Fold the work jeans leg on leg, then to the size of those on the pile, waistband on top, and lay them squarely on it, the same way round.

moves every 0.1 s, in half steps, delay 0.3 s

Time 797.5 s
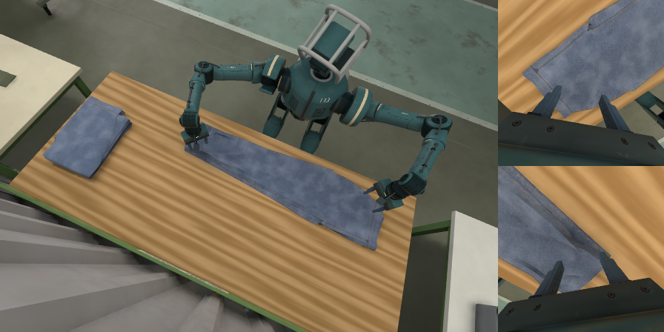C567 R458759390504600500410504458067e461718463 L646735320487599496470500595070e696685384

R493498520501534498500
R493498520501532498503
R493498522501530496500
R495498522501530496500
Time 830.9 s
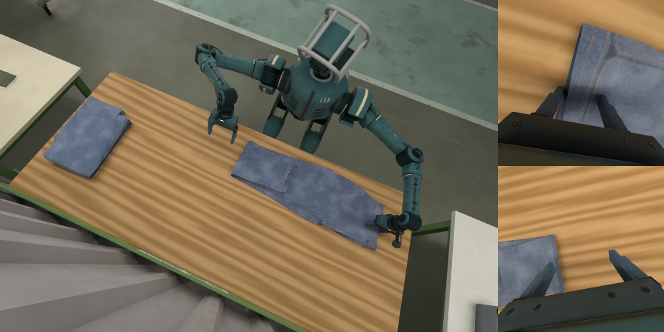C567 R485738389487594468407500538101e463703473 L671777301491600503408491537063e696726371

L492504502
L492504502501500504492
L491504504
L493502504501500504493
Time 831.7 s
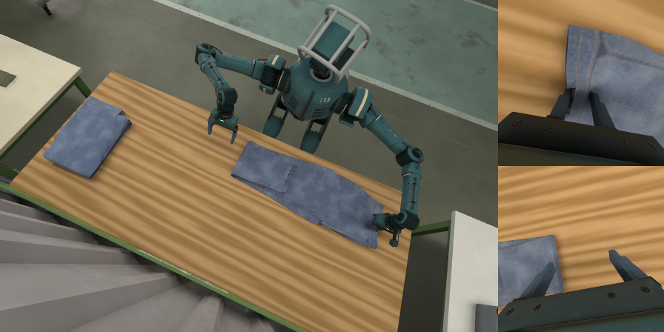C567 R485738389487594468407500538101e463703474 L668777303488599504408487537037e696727372

L491504504504500507500
L494504502502500506493
L492502502502500506500
L494502502501500504492
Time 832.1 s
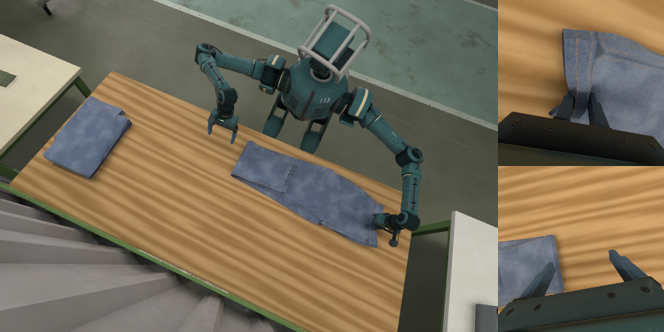C567 R485738389487594468407500538101e463703474 L666777303485599507409483537025e696727371

L494502502
L495504503500500500492
L494504502
L494502502
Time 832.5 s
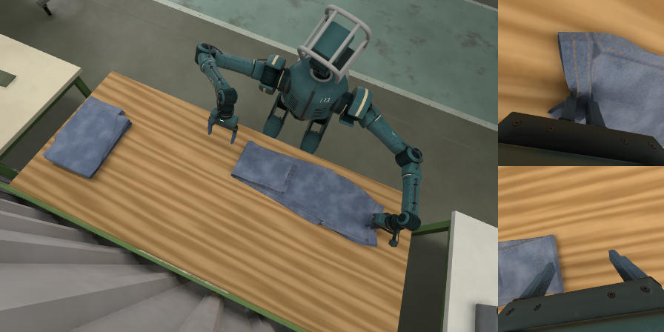C567 R485738389487594468407500538101e463703473 L665777304481598507409479537016e696727371

hold
hold
hold
hold
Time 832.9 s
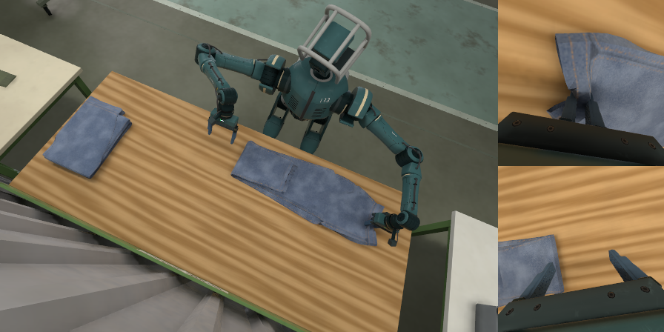C567 R485738389487594468407500538101e463703473 L664777304481598507409480537015e696727372

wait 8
L494494502
L489484505499500498500
L483474506499500496500
L481468507499500496500e499484498
L479466508499500496500
L478462510499500496500
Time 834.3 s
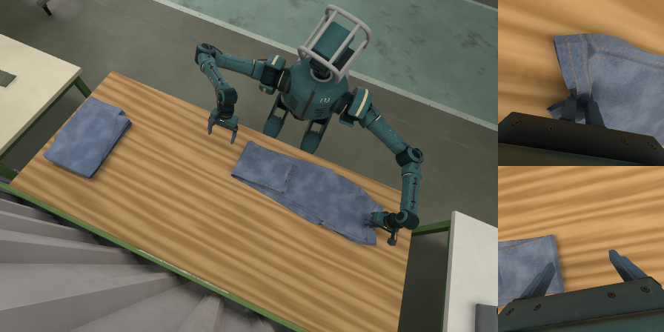C567 R485738389487594468407500538101e463703474 L663775305482598507409481537015e696727372

L473460513499500496500
L470456512498500494500
L468454512498500494500
L464452514497500495500
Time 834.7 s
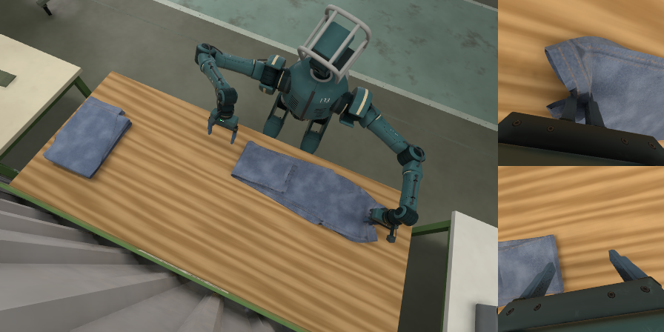C567 R485738389487594468407500538101e463703473 L658767307485599506409484537015e696724371

L461452516497500495500
L459450517498500494500
L457450517498500494500
L455450518498500492500
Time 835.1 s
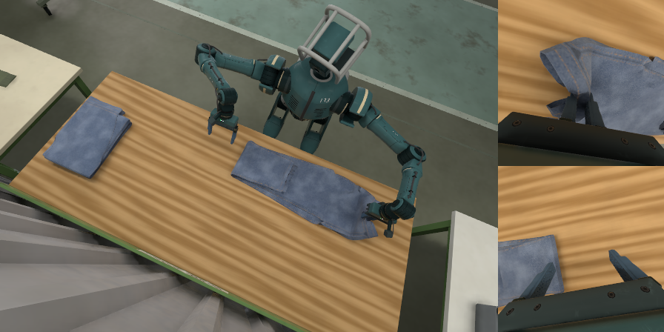C567 R485738389487594468407500538101e463703473 L651757310489599504408489537014e694722370

L454450520496500493500
L452452521497500495500e476468486
L452452521498500494500e474456488
L451454519498500492500e473450491
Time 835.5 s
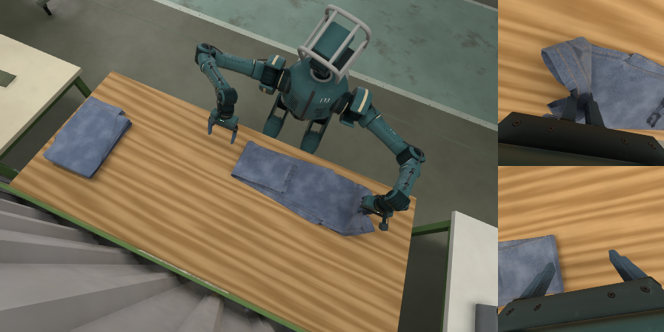C567 R485738389487594468407500538101e463703473 L641747313494600502408494538014e690718366

L451456519496500493500e474446494
L453458518494500493500e475446498
L454460520492500492500e473448499
L453464518492502492500e471448501
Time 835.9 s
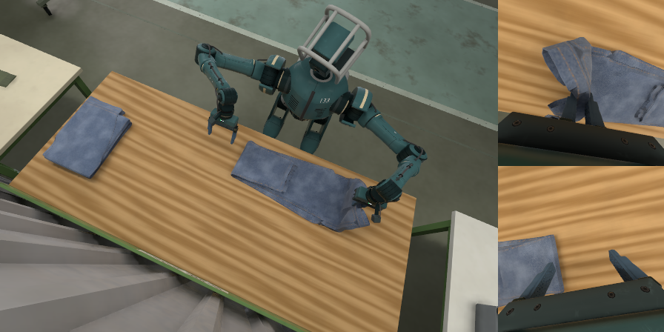C567 R485738389487594468407500538101e463703473 L631737318500600500407500538014e684710364

L457466517492502494500e472450503
L459468517492500494500e470454506
L461470516492500494500e470456506
L465472515492500494500e470460506
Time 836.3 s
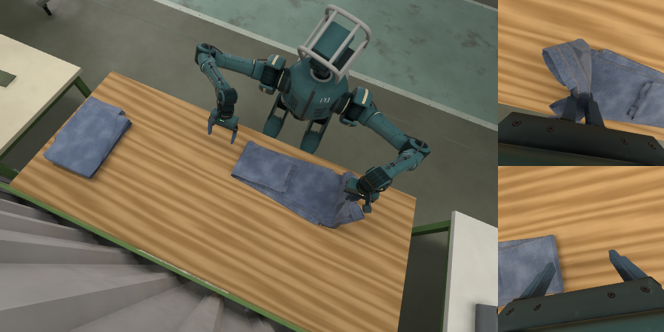C567 R485738389487594468407500538101e463703473 L621729322505600494408507538014e678699363

L469476514493500496500e474468505
L470480512495500497500e475470507
L473484509495500497500e477470508
L480486509495500497500e479476506
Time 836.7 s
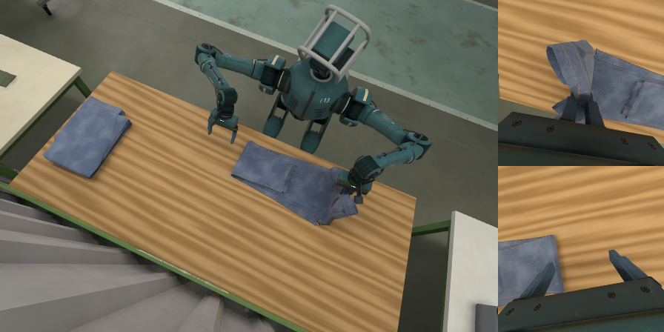C567 R485738389487594468407500538101e463703473 L613723325510599489408514537014e672689364

L489490505e488486503
hold
hold
hold
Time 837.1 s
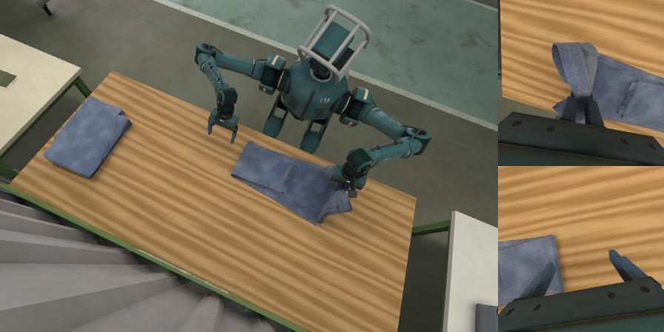C567 R485738389487594468407500538101e463703473 L608720327513598485409517537014e667683366

hold
B500497500
B500492500
B500487500
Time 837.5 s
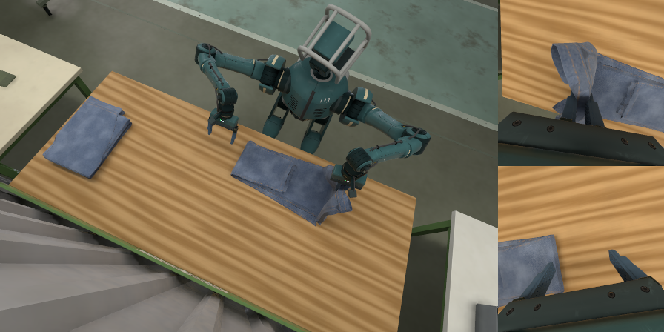C567 R485738389487594468407500538101e463703473 L608719327512598485409517537014e667683366

B500481500
B500476500
L499498502 B500471500
B500468500
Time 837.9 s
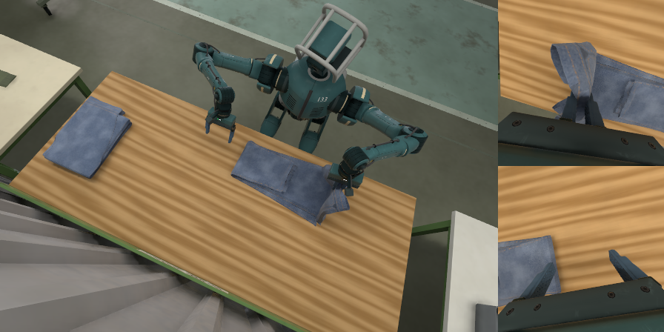C567 R482738390487594468407500538101e460703475 L604719328512598485409517537014e664683367

B500466500
B500465500
B500464500
B499464500
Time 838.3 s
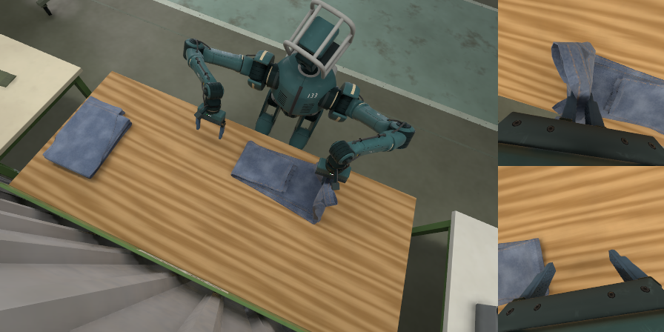C567 R470738395487594468407500538101e449703479 L592719333512598485409517537014e653683371

B499466500
B500468500
B501471500
B500475499
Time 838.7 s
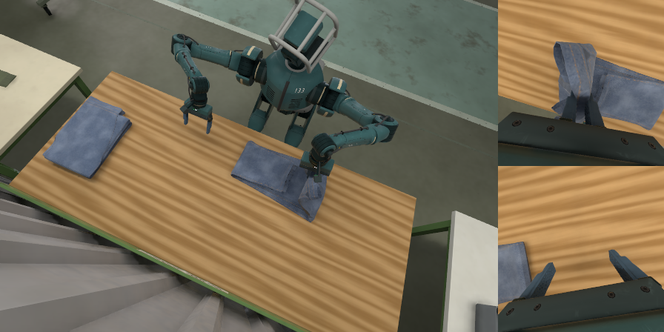C567 R456738401487594468407500538101e435703485 L578719339512598485409517537014e639683377

B500480499
L500498500500500500500 B500485500
B500491501
L500500500
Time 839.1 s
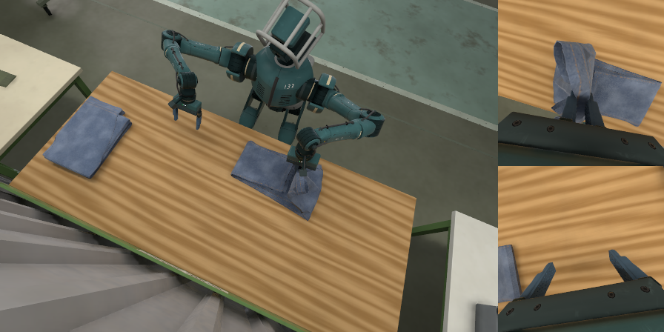C567 R444738406487594468408501538101e424703490 L567719344512598485409517537014e627683382

hold
hold
hold
hold
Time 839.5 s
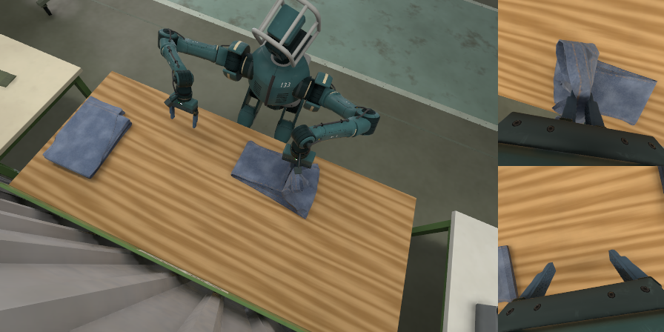C567 R442738407487594468407501538101e419703491 L564719345513598485409517537014e623683384

hold
hold
hold
hold
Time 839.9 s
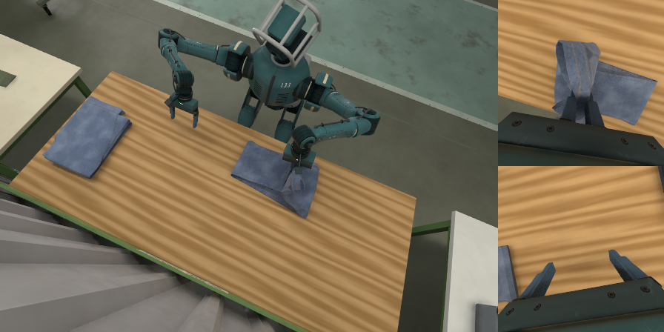C567 R442738407487594468407500538101e420703491 L564719345512598485409517537014e623683384

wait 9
L493504504499500498500
L485508506498500494500
L478514510497500490500
L474516511497498488500
L472518511497498488500
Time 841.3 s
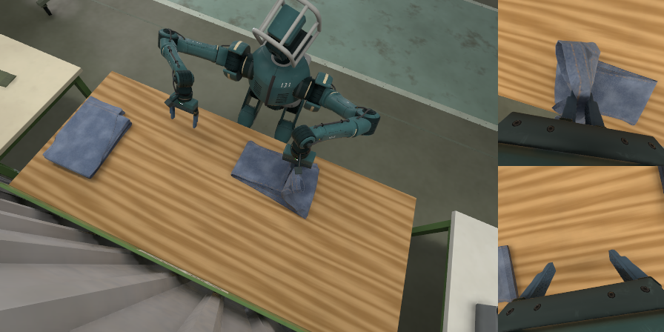C567 R442738407487594468407500538101e420703491 L564720345513598485409518537014e623683384

L468520512497500488500e459484500
L465524515496500486500e452476506
L463524516496500485500e445482504
L461528516496498485500e440494499
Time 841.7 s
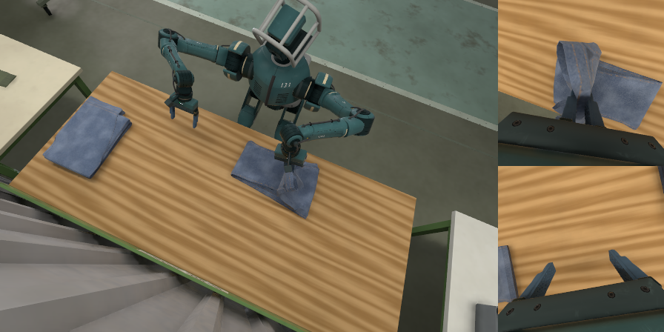C567 R442738407487594468407500538101e420703491 L558723347521596483410526536014e616682382

L459530517496498485500
L459532517495500483500
L457532517495500481494
L456536520495500483494e425504505
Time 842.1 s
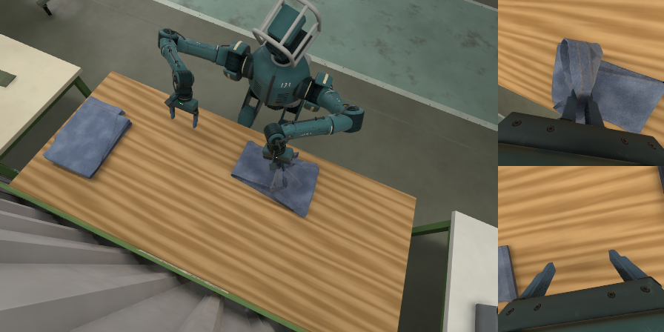C567 R442738407487594468407500538101e420703491 L550729350532593481414537535014e604678383

L458536519495498483494e422498516
L459536519496498485500e424502518
L457536517494500485500
L458536515494500485500
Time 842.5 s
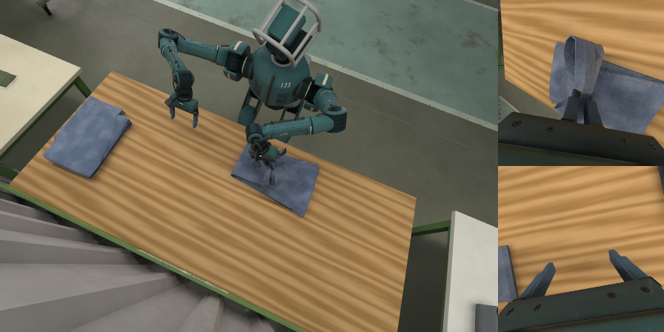C567 R442738407487594468407500538101e420703491 L540737355546586478420551533011e585679384

L461536516494500485500
L465534515496500486500
L467534515496500486500
L468532512495498489500
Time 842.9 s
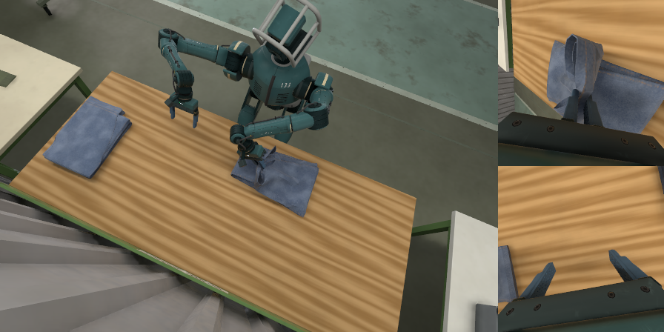C567 R442738407487594468407500538101e420703491 L532744358555580475426560530011e573683386

L470528512495498489500
L474526511497500490500
L478524510497500490500
L481520507496500493500
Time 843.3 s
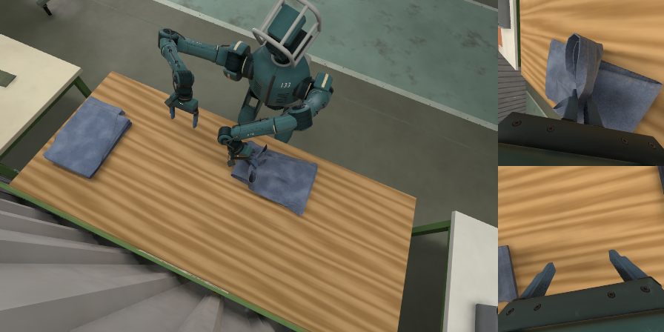C567 R442738407487594468407500538101e420703491 L525752361563573473432568528011e561690389

L484516508497500495500
hold
L496502501
hold
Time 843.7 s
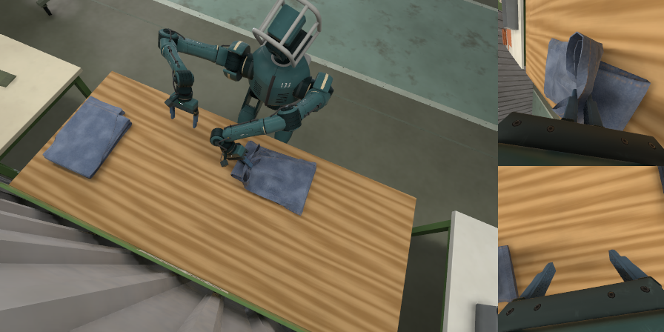C567 R442738407487594468407500538101e420703491 L520757363568568472437573525011e553697392

hold
hold
hold
hold
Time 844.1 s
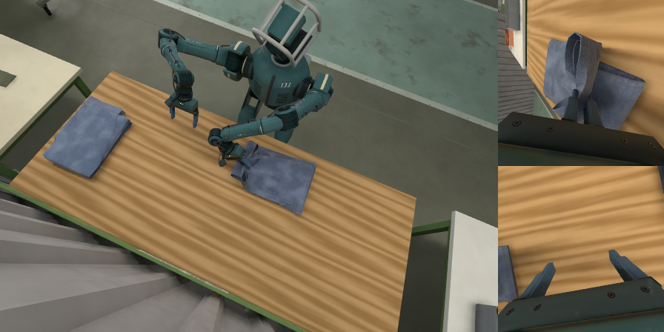C567 R442738407487594468407500538101e420703491 L519758363569567472438574525011e551698392

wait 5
L496502501502500499500
L491504504
L487508505501500502500
L485510506501500504500
L483510506501500504500
L481510507501500504500
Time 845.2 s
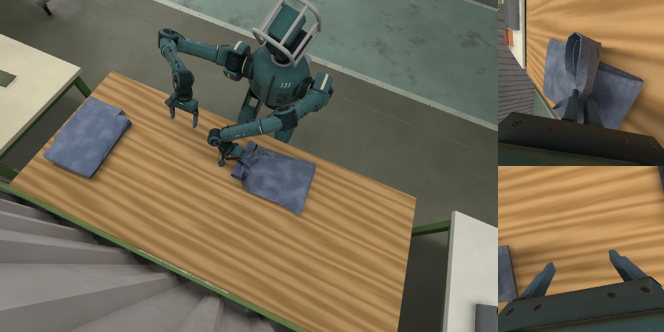C567 R442738407487594468407500538101e420703491 L518759364569567472438574526011e551699393

L481510507501500504500
L483510506
L485508506502500501500
L489506505501500502500
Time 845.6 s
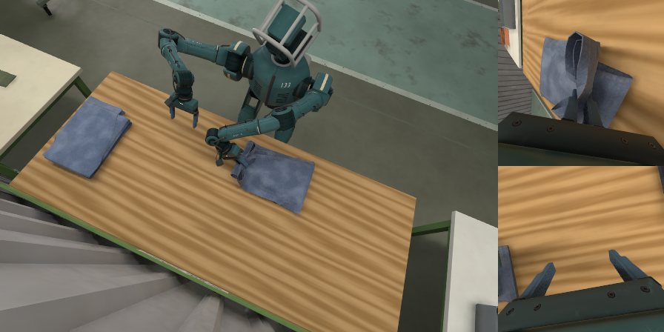C567 R442738407487594468407500538101e420703491 L515761365567569473436572526011e548701394

L494502502501500502500
hold
hold
hold
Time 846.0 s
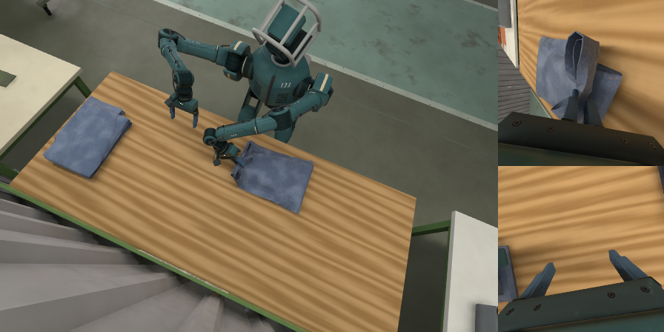C567 R442738407487594468407500538101e420703491 L512763366566570473435571526011e546704395

L497498503501500504514
L495498503502500506517
L492496502502500506500
L494496502503500503516
L494496502503500505500
